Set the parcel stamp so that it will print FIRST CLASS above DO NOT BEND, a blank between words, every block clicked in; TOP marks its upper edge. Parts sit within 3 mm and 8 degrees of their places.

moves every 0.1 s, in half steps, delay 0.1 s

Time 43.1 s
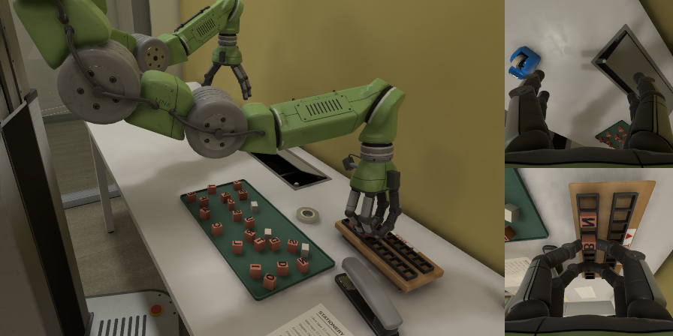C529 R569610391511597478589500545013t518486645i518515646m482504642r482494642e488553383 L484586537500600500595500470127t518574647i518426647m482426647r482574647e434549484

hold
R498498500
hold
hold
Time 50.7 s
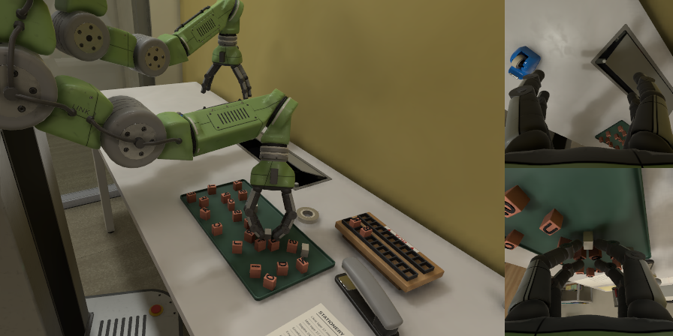C529 R517618396499589454600500498015t518484646i518515647m482515646r482485646e455558381 L484586537500600500595500470127t518574647i518426647m482426647r482574647e435549484

Rt500504500
Rt501500500i500498499m500499500r500501500
Rt500503498i500493497m500495498r500506498
Rt500506497i500488495m500492496r500510496
Ri500490496m500493497r500508497
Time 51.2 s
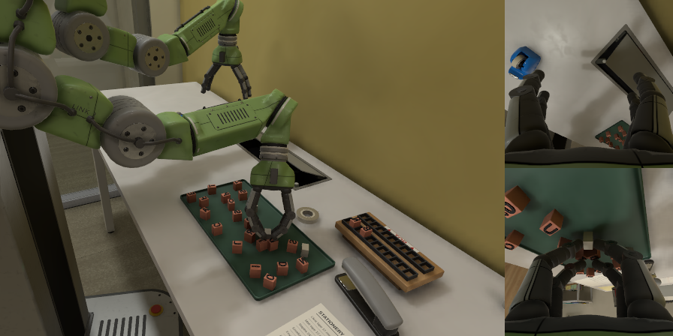C529 R517618396499589454600500498011t519485647i518513647m482512646r482488646e455558381 L484586537500600500595500470127t518574647i518426647m482426647r482574647e435549484

Ri500491497
Rt500504499i500494498m500500501r500499500
R498492498t500503499i500495499m500501501r500498501
R498484498
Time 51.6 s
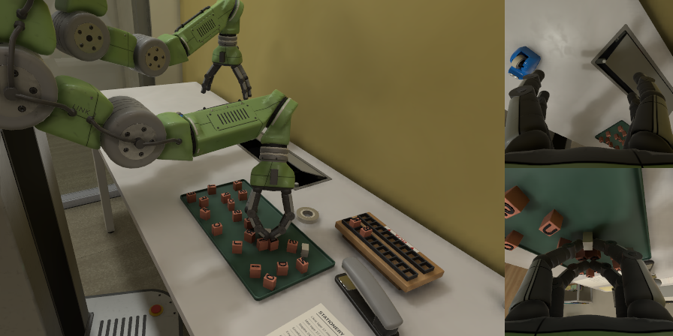C529 R517618396499589454600500498010t518486646i518512646m482508645r482493644e455558381 L484586537500600500595500470127t518574647i518426647m482426647r482574647e435549484

R498472498
R498462498
R506448499500494500500
R516440498500486500500
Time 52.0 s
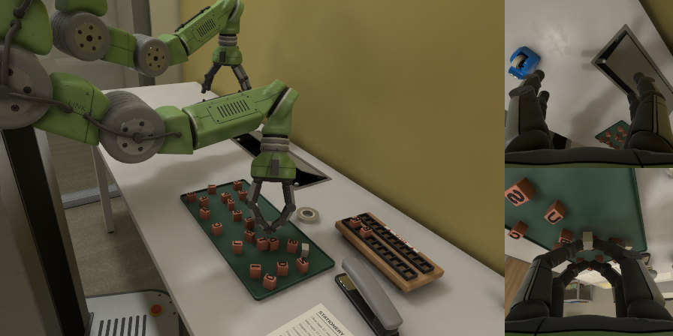C529 R517611396499589454600500498011t518486646i518512647m482508645r482492645e455556380 L484586537500600500595500470127t518574647i518426647m482426647r482574647e435549484

R533446494500472500500e506484503 Le500502500
R549460492500456500500
R569478492500440500500
R584490492500426500500
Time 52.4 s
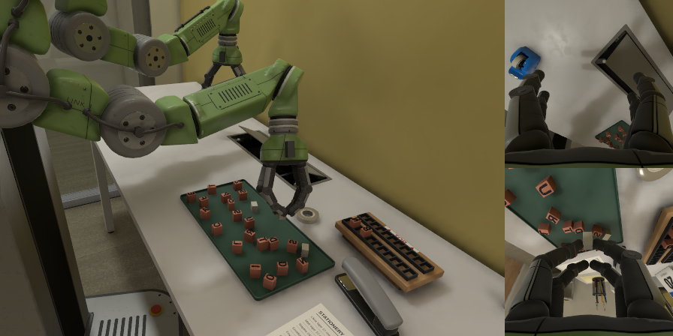C529 R526601395510589456597500523011t518486646i518512647m482508645r482492645e456553381 L484586537500600500595500469127t518574647i518426647m482426647r482574647e435549484

R594496489500416500500i500494497m500499499r500501499
R598498490500410498500t500505498i500493497m500498499r500502499
R600498490500408496500i500492497m500497499r500503499
R600498492500408496500t500506498i500491497m500497499r500504499
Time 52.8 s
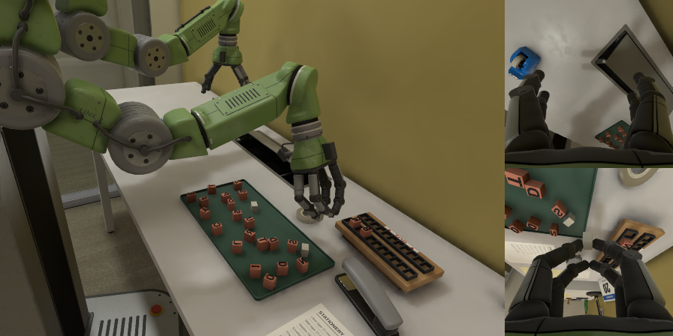C529 R547601394533589470566501575010t518486646i518512647m482507644r482493644e458560380 L484586537500600500595500470127t518574647i518426647m482426647r482574647e435549484

R600500492500408498500t500507497i500490496m500496498r500504498
R598500492500408498500r500504498
R594504493500412496500
R585506494502418496500
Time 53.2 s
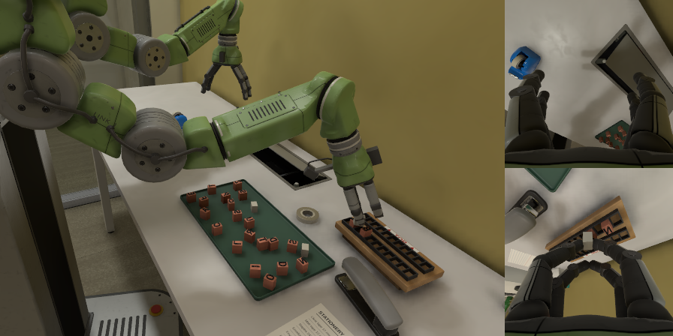C529 R568601394545589496506501600010t518486646i518512647m482507644r482494644e466561377 L484586537500600500595500470127t518574647i518426647m482426647r482574647e435549484

R571506495502432498500
R555506495502446498500
R535504496502464498500
R518500498500478498500
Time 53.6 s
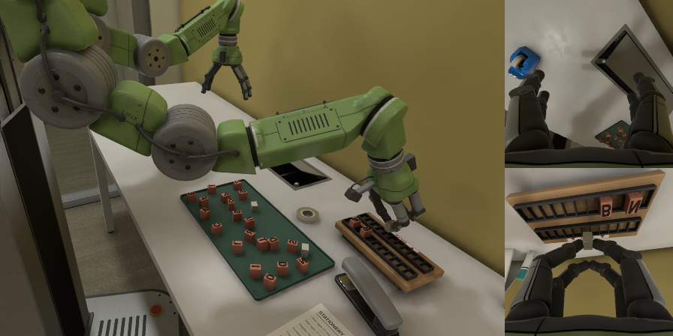C529 R583603394543589518462500592010t518486646i518512647m482507644r482494644e479558374 L485586537500600500595500470127t518574647i518426647m482426647r482574647e435549484

R508500501t500505498i500492496m500498499r500502499
R502504500500496500500t500503499i500495498m500501501r500499501
hold
hold
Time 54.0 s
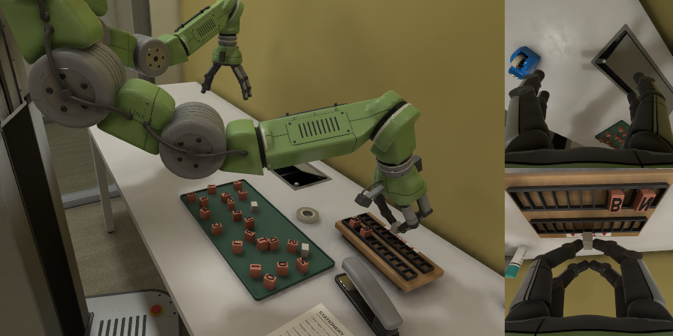C529 R585603394541589521455500589010t518486646i518512646m482508644r482493645e482556373 L484586537500600500595500470127t518574647i518426647m482426647r482574647e434549484

hold
R496506500t500507498i500490497m500495498r500505498
R494516499t500512495i500483493m500489494r500511494
R494520499t500514494i500480490m500485492r500515492
R496518498
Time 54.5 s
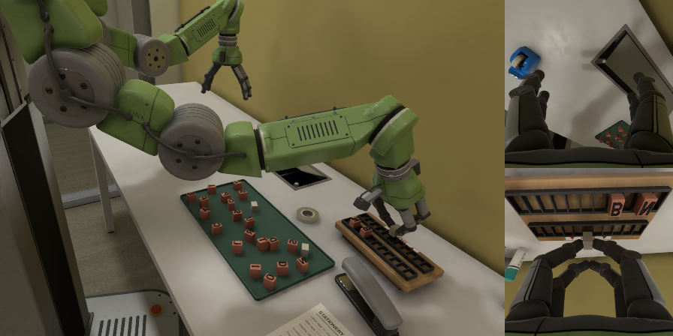C529 R584606394541589521455500589009t518487646i518511647m482506644r482494644e482557373 L484586537500600500595500470127t518574647i518426647m482426647r482574647e435549484

R498514500t500515494i501479490r500514493
R500510500
R498508500
R498506498
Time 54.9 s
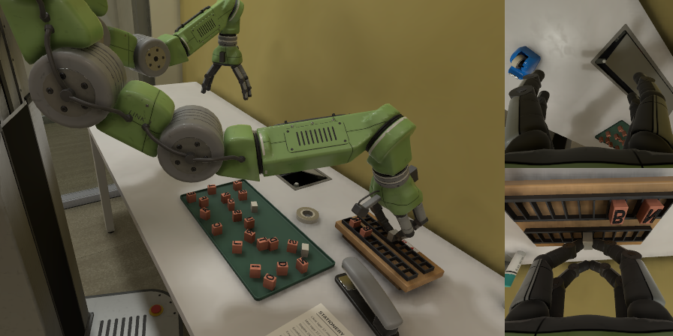C529 R584609394541589521455500589008t518487646i518511646m482506643r482495644e481558373 L484586537500600500595500470127t518574647i518426647m482426647r482574647e435549484

R498504498
hold
hold
R498498500
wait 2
Rt500507497i500489496m500493497r500507497
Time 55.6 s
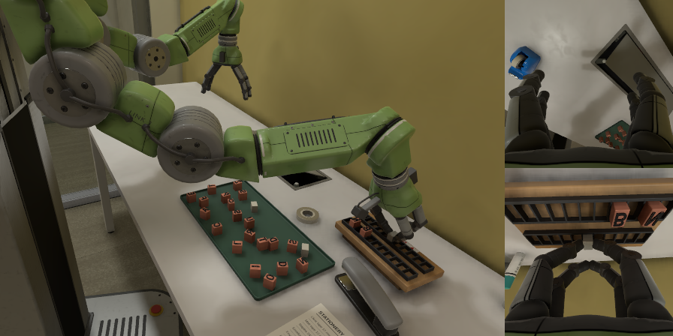C529 R584610394541589521455500589008t518487646i518511646m482506643r482495644e481558373 L484586537500600500595500470127t518574647i518426647m482426647r482574647e435549484

Rt500499500i500499500m500499500r500501500
Ri500501500m500501500r500499500
Rt500499500i500502500m500501500r500499500
Rt500499499i500502499m500502499r500498499
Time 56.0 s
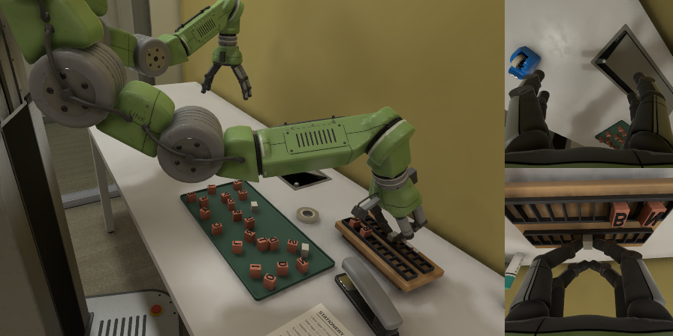C529 R584610394541589521455500589012t518485647i518513647m482507644r482493644e481558373 L484586537500600500595500470127t518574647i518426647m482426647r482574647e435549484

R498496500t500498500i500502500m500503500r500498500
Rt500497500i500503500m500503500r500497500
R498494500t500498500i500503500m500505501r500494501
R498490498t500499500i500503500m500506502r500493502
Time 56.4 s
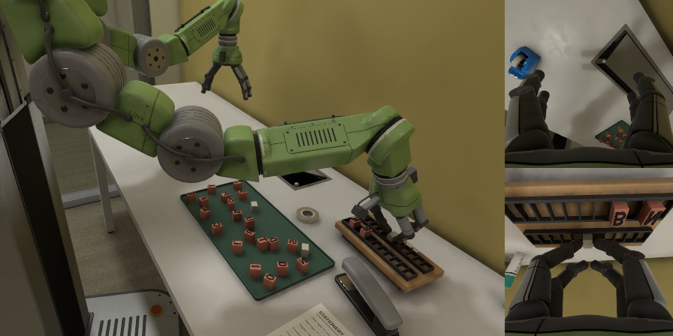C529 R584609394541589521455500589017t518483646i518516647m482510644r482491644e481558373 L484586537500600500595500470127t518574647i518426647m482426647r482574647e435549484

R498484498t500503500i500496499m500502502r500498502
R498482498t500504500i500495500m500499502r500501502
R496482500t500504500r500503501
Rt500504500i500496500m500496500r500504500
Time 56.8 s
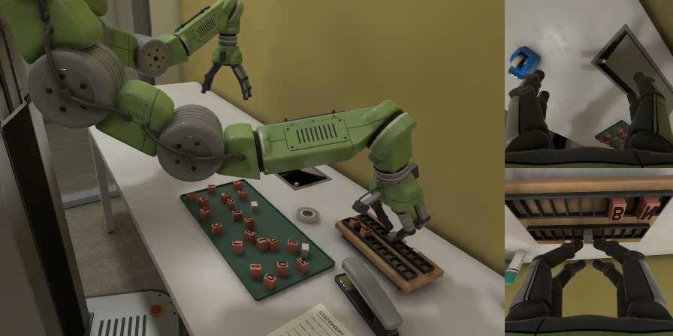C529 R584606394542589521455500589012t518485646i518513646m482513646r482487647e481558373 L484586537500600500595500470127t518574647i518426647m482426647r482574647e435549484

Rt500504500i500495500m500495500r500505500
Rt500504500i500495500m500495500r500505500
Rt500504500i500495500m500495500r500505500
Rt500504500i500495500m500495500r500504500
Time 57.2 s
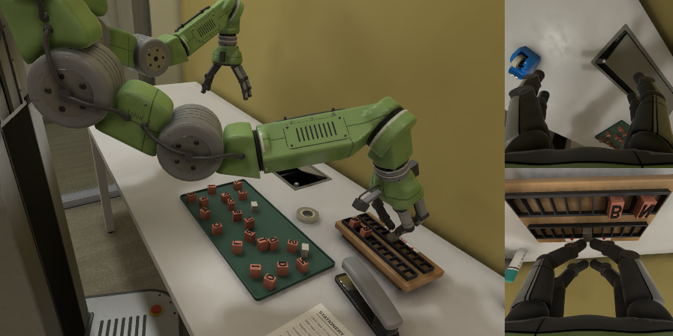C529 R584606394541589521455500589002t518490646i518508647m482508647r482492647e481557373 L484586537500600500595500470127t518574647i518426647m482426647r482574647e435549484

Rt500504500r500503500
Rt500501500i500499499m500498499r500502499
R500500498t500508497i500487494m500487494r500514494
R502502498t500504498i500493497m500493497r500508497
R500508498t500506497i500490496m500489495r500512495
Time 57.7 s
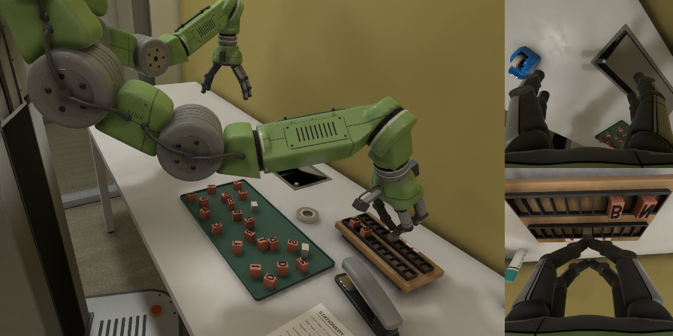C529 R584606394541589521455500589000t518493647i518506646m482506647r482494647e481557373 L484586537500600500595500470127t518574647i518426647m482426647r482574647e435549484

R496518498t500503498i500494498m500493497r500507497
R492524497t500503499
R488532497i500496498m500494497r500506497
Ri500496499
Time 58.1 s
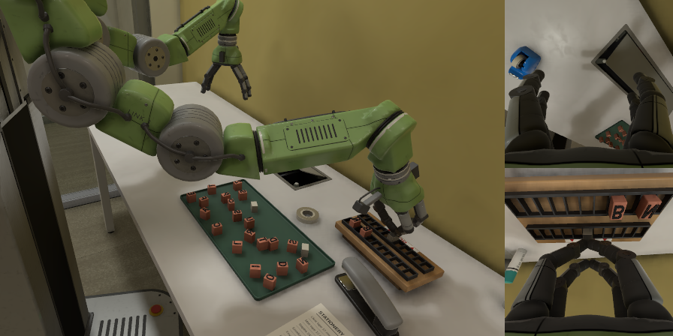C529 R584607394542588521455500589000t518492646i518504646m482506647r482494647e481558373 L484586537500600500595500470127t518574647i518426647m482426647r482574647e435549484

R493526495t500504498
R499504494t500509496i500491497m500487494r500513494
R503482494t500520489i500476486m500472483r500528482
R504480497t500529481i500462471m500460469r500540468
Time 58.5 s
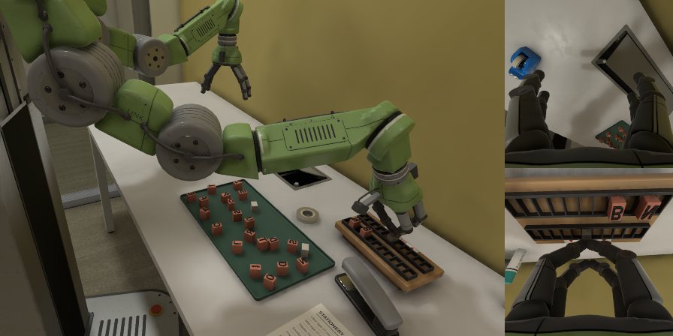C529 R584607394542588521455500589000t518492647i518504645m482506647r482494647e482557373 L484586537500600500595500470127t518574647i518426647m482426647r482574647e435549485

Rt500529481i500461470m500459469r500541468
R496494500
hold
R496498500t500528482i500462471m500461470r500540470
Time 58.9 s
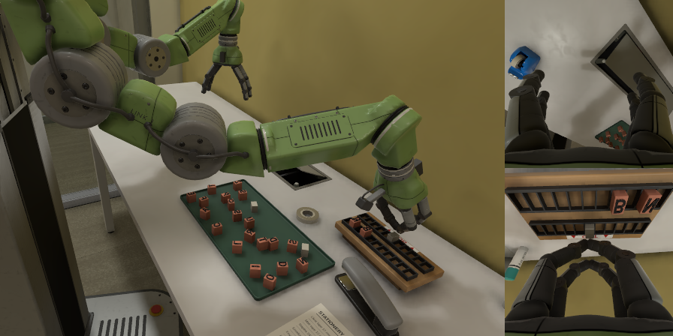C529 R585605394541589521455500589000t518494646i518503645m482505646r482496646e483557373 L485586537500600500595500469127t518574647i518426647m482426647r482574647e435549484

R490500503t500519488i500473481m500471480r500529480
R477498509500502500500t500499497i500498496m500496495r500504495
R455496521500506500500t500485500i500517501m500516500r500484500
R432496530500508500500t500484501i500520502m500518501r500482501
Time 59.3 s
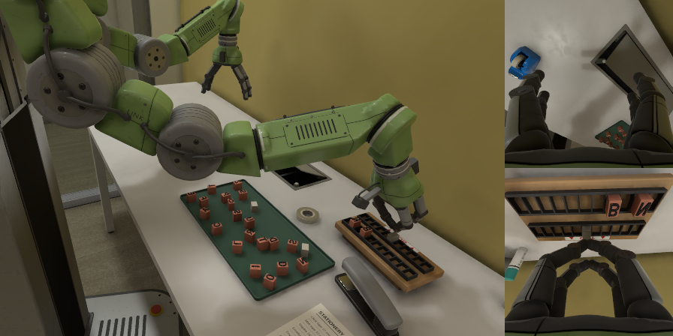C529 R583604395542589520456500590000t518493645i518504645m482505645r482495646e480557373 L485586537500600500595500470127t518574647i518426647m482426647r482574647e435549484

R408498541500510500500i500517503
R391500549500514500500t500495501m500508501r500492501e408538507
R380502554502514500500i500502500r500498500e401532502
R376500555502514500500t500501500m500500501
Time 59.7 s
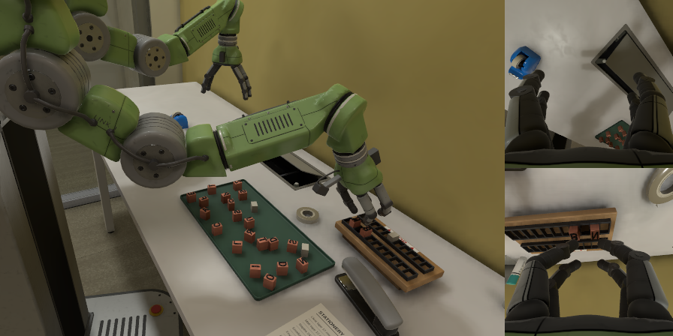C529 R565604403543588517463501593028t518478646i518522647m482522646r482478646e464564375 L484586537500600500595500469127t518574647i518426647m482426647r482574647e435549484

R376500557500514500500m500499500
R374504555500514502500t500501500m500499500
R376510555502514502500
R385518552502514502500i500499500m500499500r500501500
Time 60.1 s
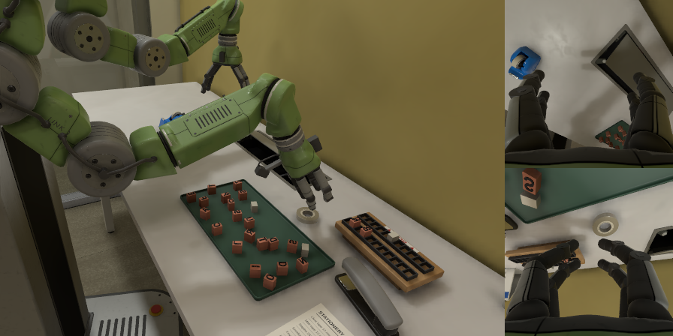C529 R539604414545588512473501596027t518478646i518522646m482522647r482478646e444567372 L484586537500600500595500470127t518574647i518426647m482426647r482574647e435549484

R400528544500512502500
R421530535500510500500
R445528523
R466520514502502502500
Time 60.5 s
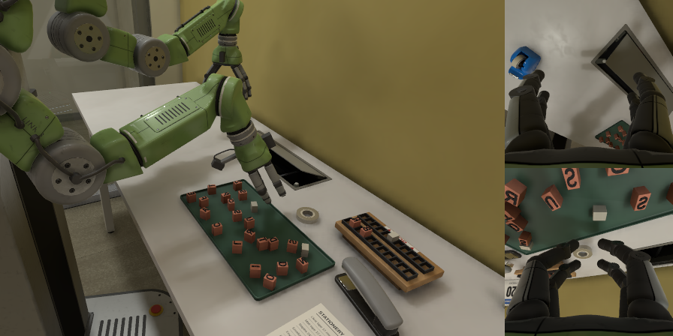C529 R518609423546588508482501598027t518479646i518521646m482521647r482479646e434567365 L484586537500600500595500470127t518574647i518426647m482426647r482574647e435549485

R483510508502502502500
hold
R498500500
hold
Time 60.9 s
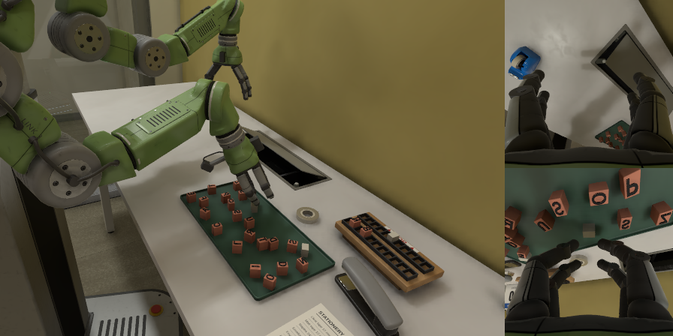C529 R513612425546589507484500599026t518479646i518521646m482521647r482479646e433567364 L485586537500600500595500470127t518574647i518426647m482426647r482574647e435549485

R498498498
R498490498e500502500 L498490498e498484498
R498474498e500478500 L498474498e498470498
R498460498e500456500 L498458498e500458500
R498448500e500446500 L498446498e500450500
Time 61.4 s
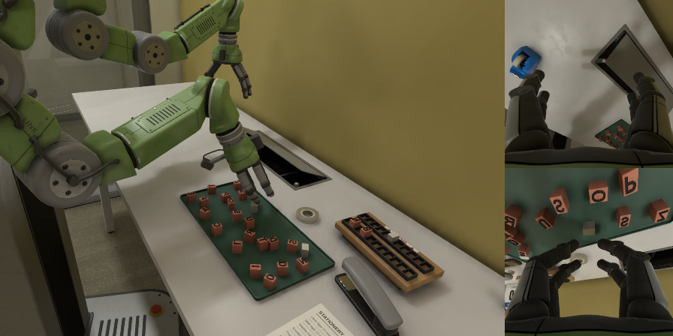C529 R513609425546589508484500599026t518479646i518521646m482521647r482479646e433565364 L484583537500600500595500470127t518574647i518426647m482426647r482574647e434546484

R498442500e502448502 L498440498e500444500
R498440498e502450502 L498440500e502444502
R498448498e500452500 L498448500e500450502
R500454500e500454500 L498452498e500454500
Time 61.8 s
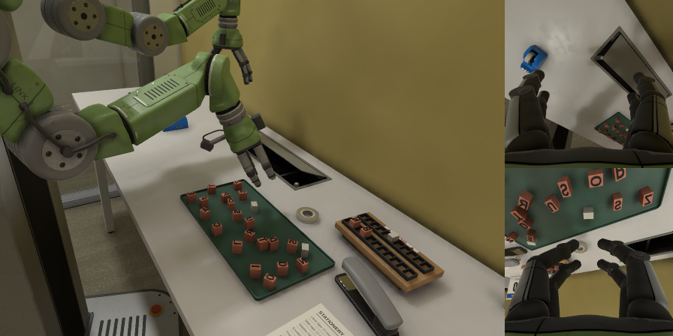C529 R513597425546589508484500599026t518479646i518521646m482521647r482479646e433554364 L484572537500600500595500470127t518574647i518426647m482426647r482574647e435535484

R500462500e500456500 L498460498e500458500
R498472498e498464498 L498472498e500470500
hold
hold
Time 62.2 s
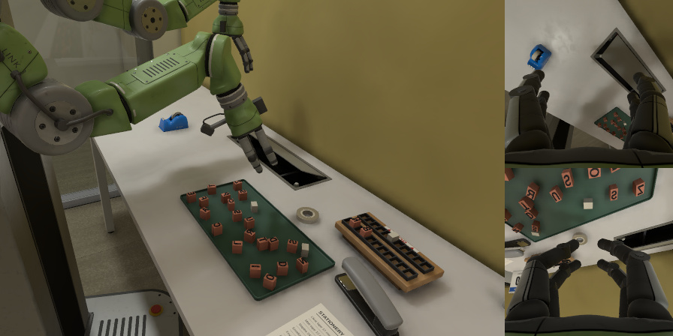C529 R513590425546589508484500599026t518479646i518521646m482521647r482479646e433545364 L484563537500600500595500470127t518574647i518426647m482426647r482574647e435526484

hold
hold
hold
R498468498t500496500i500505500m500505500r500495500
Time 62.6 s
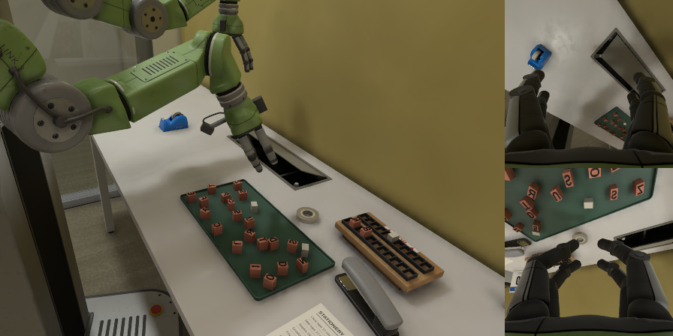C529 R513589425546589508484500599026t518479646i518521646m482521647r482479646e433545364 L485563537500600500595500470127t518574647i518426647m482426647r482574647e435526484

R498440498500498502500t500490500i500511500m500510500r500490500
R499434496500496504500t500485500i500515500m500515500r500485500
R499446494497496506500t500483500i500518500m500518500r500482500
R501458492497494506500t500483500i500518500m500519500r500481500
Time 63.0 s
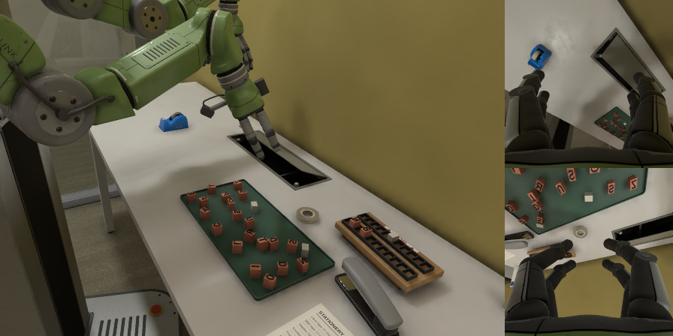C529 R513579425544589508482500598050t518466646i518532646m482532647r482468646e434543365 L484563537500600500595500470127t518574647i518426647m482426647r482574647e434526484

R501470490499494508500t500482500i500519500m500519500r500481500
R499482490499494508500t500482500i500519500m500519500r500482500
R499490490499494508500t500485500i500519500m500518500r500482500
R499496490497494508500t500483500i500518500m500518500r500482500
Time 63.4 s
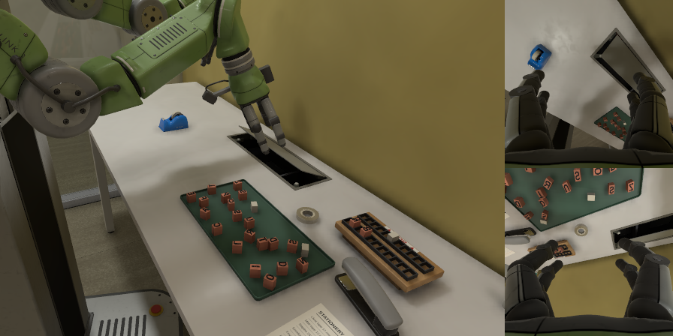C529 R513573423539592509477500597096t518444647i518555647m482555647r482445647e436541367 L484563537500600500595500469127t518574647i518426647m482426647r482574647e435526484

R499498490497494510500t500485500i500516500m500516500r500484500
R499500490499494510500
R499500490499494508500t500495500
R499500492497492508500
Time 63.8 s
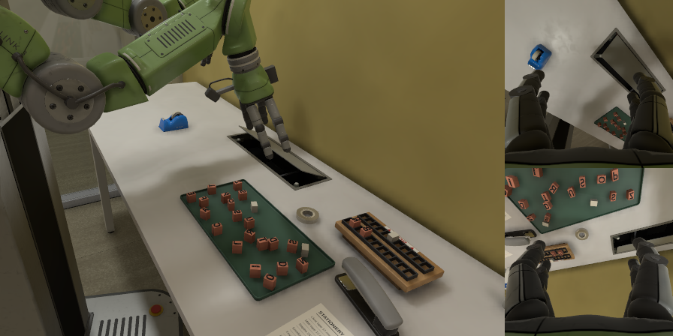C529 R513573421532594509473500596126t518427647i518574647m482574647r482426647e437539368 L484563537500600500595500470127t518574647i518426647m482426647r482574647e434526484

R499500490497492508500
R499500490497494508500
R499500490497494508500
R499498492497494508500
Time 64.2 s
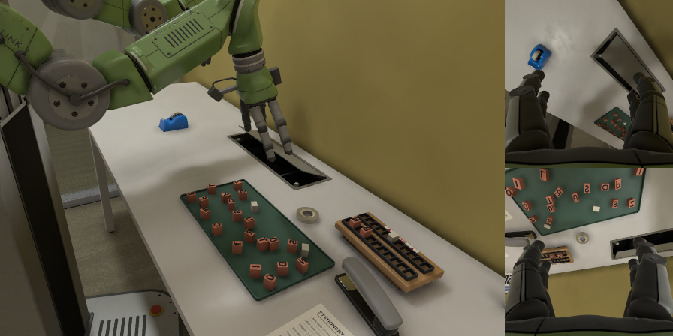C529 R513574420526596508468500595126t518425647i518574647m482574647r482426647e439538369 L484563537500600500595500470127t518574647i518426647m482426647r482574647e434526484

R499500490497494510500
R499500490497494510500
R499500492499494508500
R499500492497492508500
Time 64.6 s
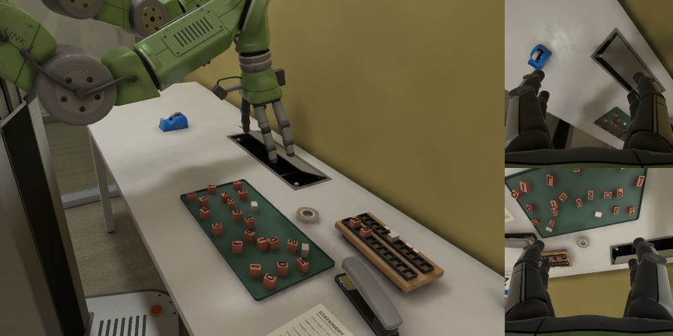C529 R513574418520598507464500593126t518425647i518574647m482574647r482426647e441537371 L484563537500600500595500470127t518574647i518426647m482426647r482574647e434526484

R499500490497492508500
R499498490497494508500
R497500490497494508500
R499500492497494508500
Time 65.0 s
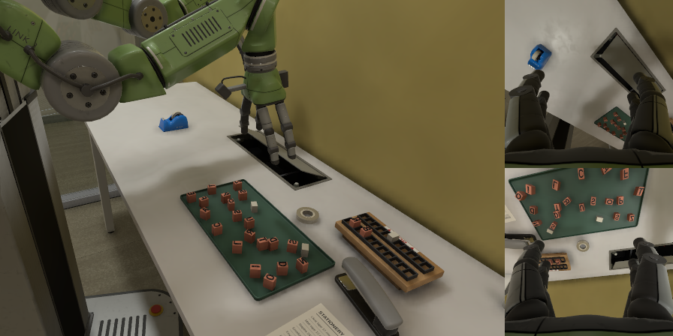C529 R513574416514599506459500591126t518425647i518574647m482574647r482426647e443536372 L484563537500600500595500470127t518574647i518426647m482426647r482574647e434526484

R499500492497494508500
R499500490495494507500
R499500490495492507500
R497500492497492508500
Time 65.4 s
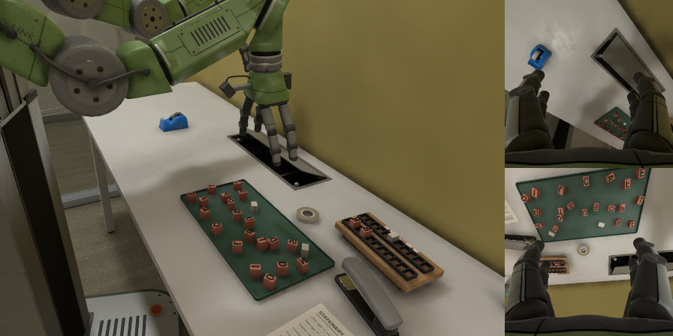C529 R513574415508600504455500589126t518425647i518574647m482574647r482426647e445534373 L484563537500600500595500470127t518574647i518426647m482426647r482574647e434526484

R497502492497494508500
R499500492495494507500
R499500490495494507500
R497500490497494506500
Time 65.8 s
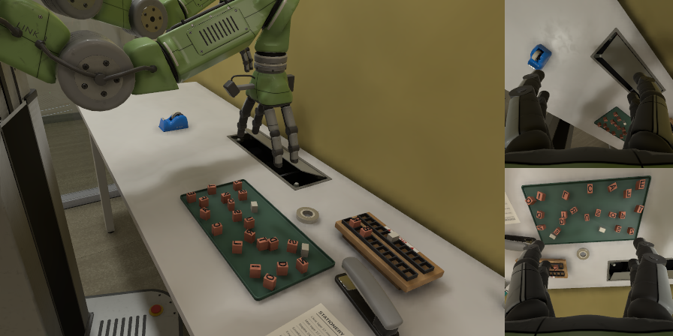C529 R513575413502600501450500587126t518425647i518574647m482574647r482426647e447532374 L484563537500600500595500470127t518574647i518426647m482426647r482574647e434526484

R497500494500496502500
R499498496500496500500
R499498496
hold
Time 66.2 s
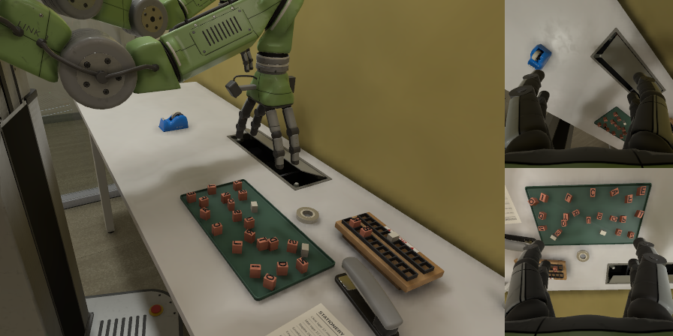C529 R513575412500600500447500585126t518425647i518574647m482574647r482426647e448532375 L484563537500600500595500470127t518574647i518426647m482426647r482574647e434526484

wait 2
R498500500t500506500i500494500m500494500r500506500
R498500500500502498500t500512500i500488500m500488500r500511500
R498502502502504496500t500511499m500489499r500511499
R498502502503504494500t500509499i500490499m500491499r500510499
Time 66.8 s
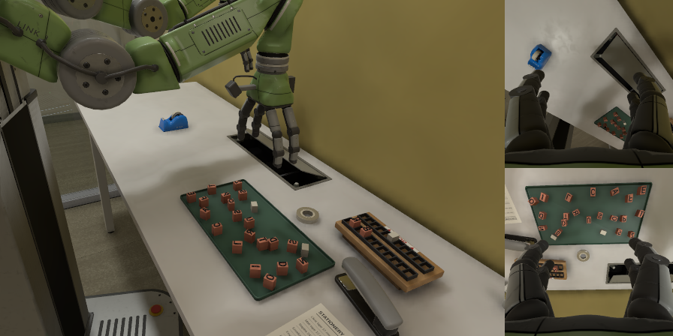C529 R513575412501600500448500585115t518434647i518565647m482565648r482435647e448532374 L484563537500600500595500470127t518574647i518426647m482426647r482574647e434526484

R498502504503504494500t500506499i500490499m500490499r500511499
R497504506503504494500t500506500i500489500m500489500r500512500
R499506506505506493500t500506500i500488500m500489500r500512500
R499506506505506493500t500507500i500488500m500488500r500513500
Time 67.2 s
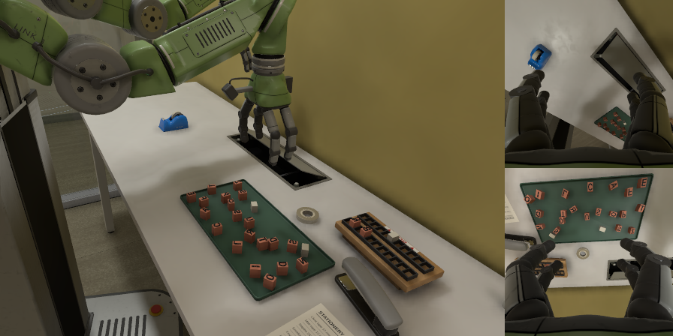C529 R513576414505600502451500587094t518443646i518553647m482553647r482448646e446534374 L484563537500600500595500470127t518574647i518426647m482426647r482574647e434526484

R497506506505506493500t500508500i500488500m500488500r500512500
R497506506505506493500t500508500i500488500m500488500r500512500
R497508506503506492500t500508500i500488500m500488500r500512500
R499508506503506492500t500509500i500488500m500488500r500512500
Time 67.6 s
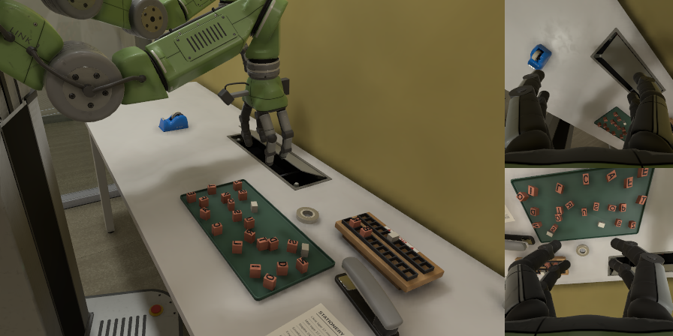C529 R513577415511599506455500589070t518453646i518539647m482539647r482462646e444536372 L484563537500600500595500470127t518574647i518426647m482426647r482574647e434526484

R499510506503506492500t500509500i500488500m500488500r500512500
R497510506505508493500t500511500i500488500m500488500r500511500
R497510506505506491500t500512500i500495500m500494500r500505500
R497510506503506492500t500512500i500495500m500495500r500504500
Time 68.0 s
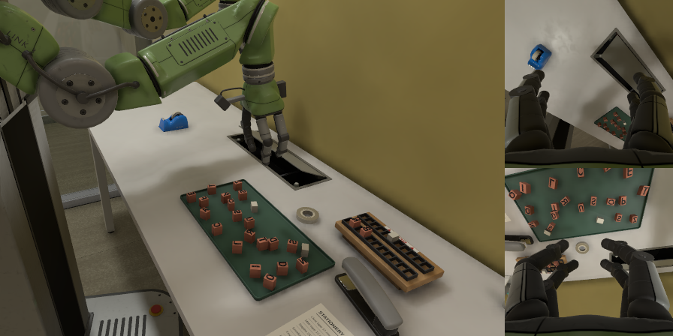C529 R513579417516598507459500591044t518465646i518525647m482525647r482476647e441538371 L484563537500600500595500470127t518574647i518426647m482426647r482574647e434526484

R497510506503506492500t500511500m500497500
R497512506503506492500t500502499i500492498m500492498r500507498
R499510506503506490500t500511497i500479493m500479493r500520493
R499510506503506492500t500503500i500501500m500501500r500500501
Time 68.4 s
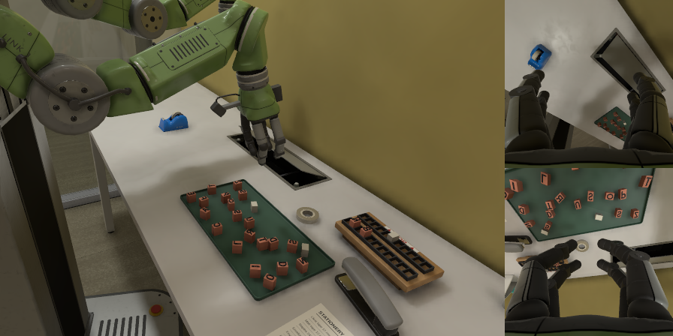C529 R513582419522597508463500593027t518476646i518519646m482519646r482481646e439540369 L484563537500600500595500470127t518574647i518426647m482426647r482574647e434526484

R497510506503506492500t500507499i500494498m500494498r500506499
R497512508503506492500t500498502i500511503m500511503r500490503
R497510508503506490500i500507502m500507502
R497510506503506490500
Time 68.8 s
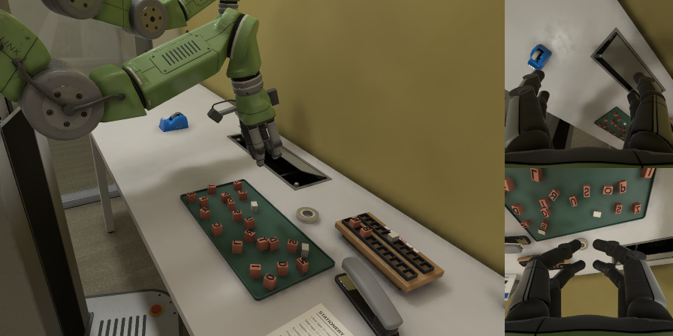C529 R513584420528595509468500595019t518481646i518516645m482516645r482484645e437542368 L484563537500600500595500470127t518574647i518426647m482426647r482574647e434526484

R497510506503506492500
R497510506503506492500
R497508506503506492500
R497508508503506492500
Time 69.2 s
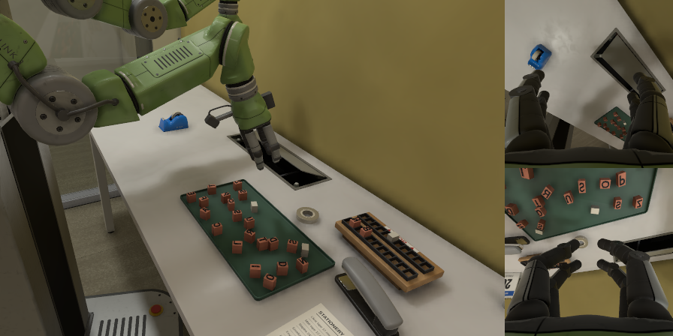C529 R513587422534593510472500596026t518479647i518521646m482521646r482480646e435543366 L484563537500600500595500470127t518574647i518426647m482426647r482574647e434526484

R497508508503506492500
R497506508503506490500
R497504506501506490500
R497504506501506492500
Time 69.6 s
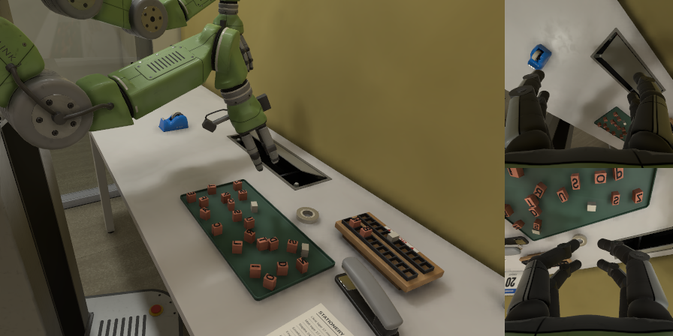C529 R513588424540591510476500597026t518479647i518521646m482521647r482480646e433544365 L484563537500600500595500470127t518574647i518426647m482426647r482574647e434526484

R499504506503506494500
R500504504503506494500
R498502502
hold
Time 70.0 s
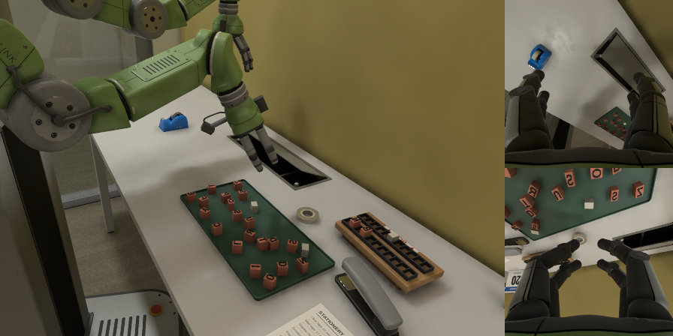C529 R513589425545589509481500598026t518479647i518521646m482521647r482480646e433544364 L484563537500600500595500470127t518574647i518426647m482426647r482574647e434526484

R498500500500500498500
hold
hold
hold
R498502498e502508500 L498502498
